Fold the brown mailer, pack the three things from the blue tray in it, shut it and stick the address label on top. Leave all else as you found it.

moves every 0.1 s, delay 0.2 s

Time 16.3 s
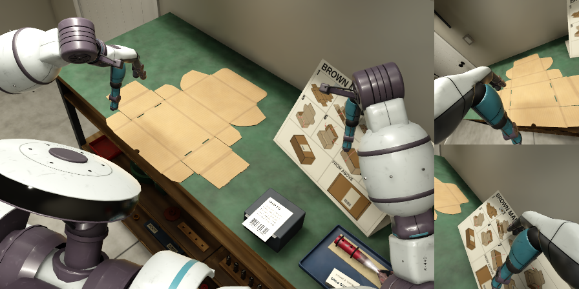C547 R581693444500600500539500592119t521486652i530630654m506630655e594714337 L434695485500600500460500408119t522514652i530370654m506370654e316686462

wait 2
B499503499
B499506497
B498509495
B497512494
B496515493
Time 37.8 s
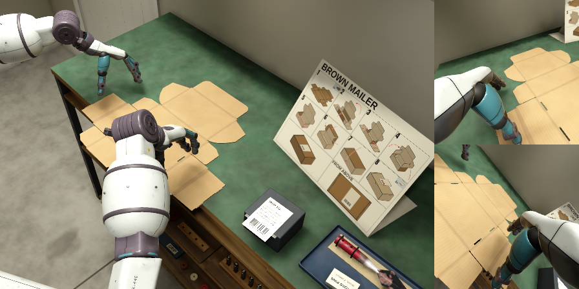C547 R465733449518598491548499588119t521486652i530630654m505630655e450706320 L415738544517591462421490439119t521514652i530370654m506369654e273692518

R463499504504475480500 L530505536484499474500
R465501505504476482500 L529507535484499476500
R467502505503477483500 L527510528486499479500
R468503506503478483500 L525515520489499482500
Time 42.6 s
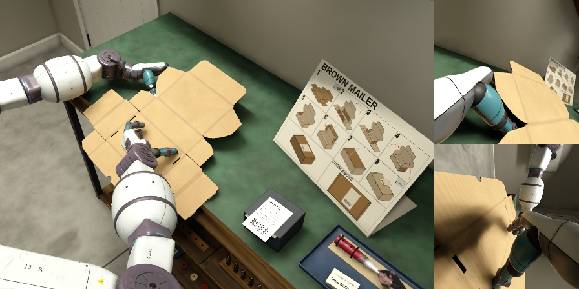C547 R448747484551553568422495563119t520486651i530630654m505630655e462685325 L458748542560543433422514439119t521514652i530370654m506370655e315716496

R500514499t506500501
Rt509501501
Rt511500501 Lt504501500
Rt512501501
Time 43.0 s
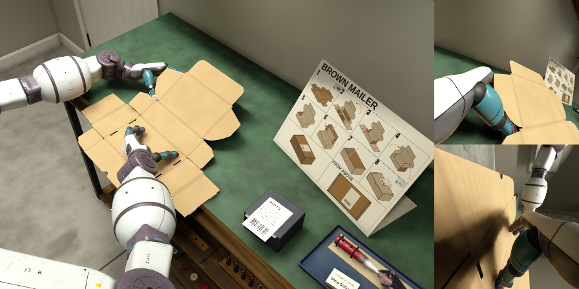C547 R448751484551552568422495562119t515486651i525630653m505630655e460689326 L458748542561543433422514439119t519513652i530370654m506370655e315716495

R500508499t513501501i505500500 Lt505501500
Rt513501501i506500501 Lt506502500
Rt514501501i507500501
R500504499t515501501i507499501 Lt506502500
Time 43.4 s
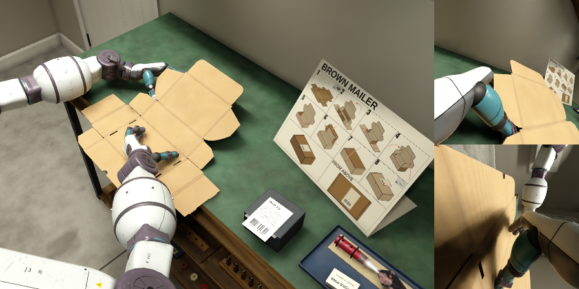C547 R448751484551552568422495562119t516486651i526630653m505630655e460689326 L458748542561543433422515439119t519513652i530370654m506370655e315716495

R499495499t515502501i508499501
R498489497t515503501i508499501 Lt506500500
R496488493499503500500
R494494490500504500500t510504500
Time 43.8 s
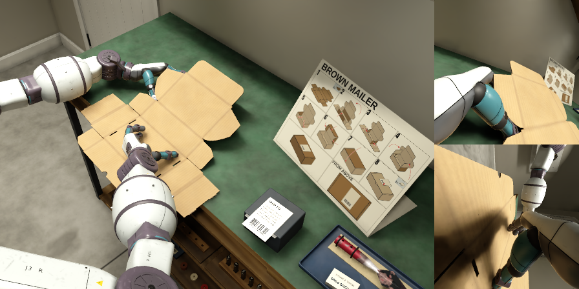C547 R448749484551552568422495562119t523486651i532630654m505630655e461688326 L458748542561543433422515439119t522515652i530370654m506370655e315716495

R495505492500503501500i499501500 Lt499500500
R497513495500502501500t503502500i496501499 L499498496500499500500t496499500
R498519498t503502501 L498493488500497500500
R499520499t505503501i497501499 L495488482500496501500t498500500
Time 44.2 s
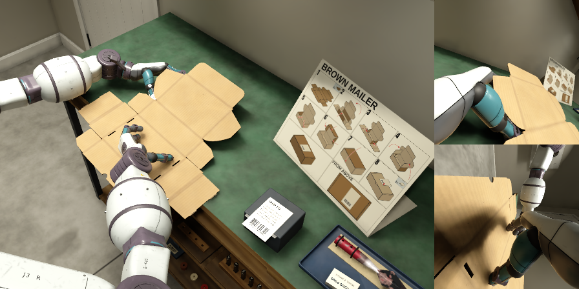C547 R446747481554553566424496565119t529490652i534629654m505630655e460689322 L458747542561543433422514439119t524514652i530370654m506370655e315716496

R501515499t508503501i499500501 L493481481t502502500
Rt510502501i502500501 L492481482500498500500t505502500
Ri503499501 L490484483t507502500
Ri504502500 L487488481t508503500
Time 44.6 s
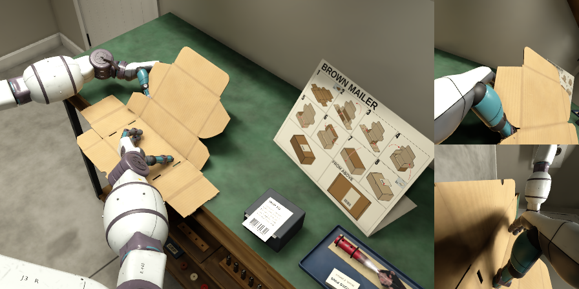C547 R445750481555552565425497566119t520488652i525628653m505630655e458693322 L455741536563543435424515436119t516512652i530370654m506370655e305719496

R502510500t511503500i504503499 L485491480t510504499e469501506
Rt510503500i505504499 L484496479t510505499
Ri506501500 L484501480499500501500t508506498
Rt509502501 L484506480t506507498
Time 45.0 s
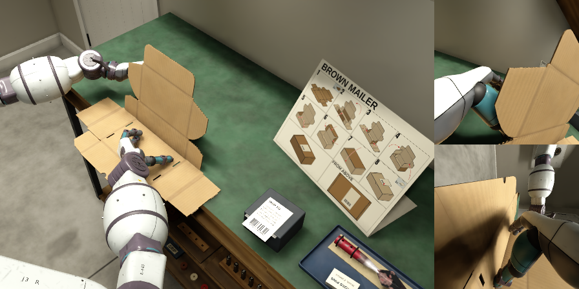C547 R445751480555553565425496566119t519489652i526630653m505630655e458693322 L448736529564543436425515436119t520510653i530370654m506370655e293720498

Rt506503501i507501500 L485510481t505507498
R502509501500500501500i507500500 L493507490t504507498
Ri508500500 L506499509t503506498
Rt507503501 L519493524t501503498
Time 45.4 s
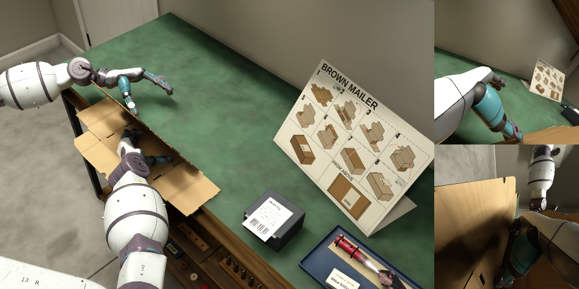C547 R445751480554553565425495566119t519489651i527631653m505630655e458693321 L442738521563544436425515436119t527511652i530370654m506370655e283722497

L526498529t499500499
R502509500i507500500 L523507527t498498500
L511513526t495495501
L498517526t498495501e511497501
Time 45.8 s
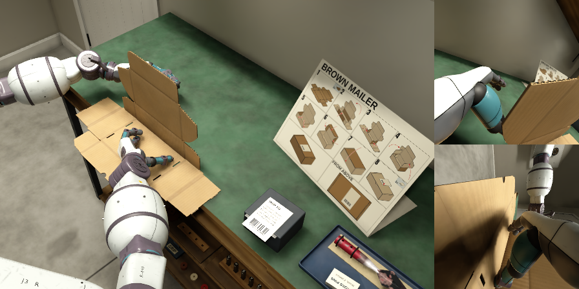C547 R445751480554552566425494566119t519490651i529630653m505630655e458694321 L449736530563543435425514436119t528514651i530370654m506370655e291721497

Ri507500500 L490518525t495497501
L486516524t498503501
L484515522t496504500
Rt507503501i507501500 L487511517t500504500
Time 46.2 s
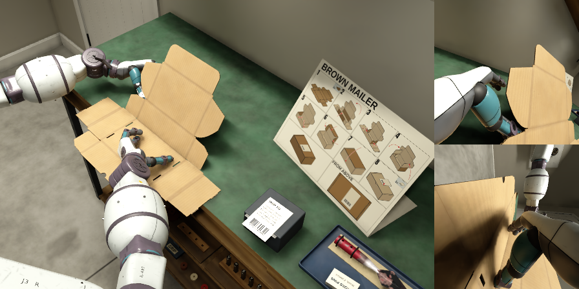C547 R445751480554552566425494566119t519489651i529629654m505630655e458694321 L448743540563543435425514436119t524509652i530370654m506370655e299720497

L493506509t499501500
Ri507501500 L499503503t500501500
hold
Rt507502501i507499501
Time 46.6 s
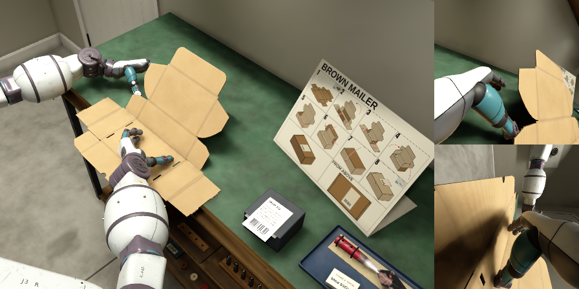C547 R445751480554552566425494566119t519490651i530631653m505630655e458694321 L443746545563543436425514436119t522513652i530370654m506370655e298720497

hold
Ri507498501
Ri507497501 L502502502
hold
hold
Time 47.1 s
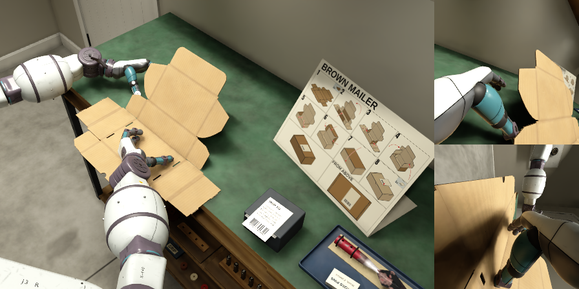C547 R446751480554552566425494566119t519490651i530631653m505630655e458694321 L443746546563543436425514436119t522514652i530370654m506370655e298720497

Ri507496502
hold
hold
Ri507495502
L501502501
